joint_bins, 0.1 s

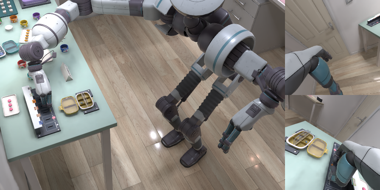R joints 116 55 -83 87 112 -60 -46, 811 -254 819, 1 3 -100, 33 94 4, 6, tips 24 39 133, 26 77 135, 9 54 93. L joints -10 71 92 132 94 -98 24, 420 511 1088, 0 0 -100, -100 0 0, 119, tips 21 14 152, 30 -130 154, 6 -130 154. Torso joints 287. Base. Camera 1146 822 2066, -44 -50 -74, -79 62 4

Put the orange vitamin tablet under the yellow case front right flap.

127 127 128 128 127 129 128 13 128 128 128 128 128 128 128 128 128 128 128 128 128 128 128 128 255 128 128 128 128 128 128 128 128 128 128 128 128 128
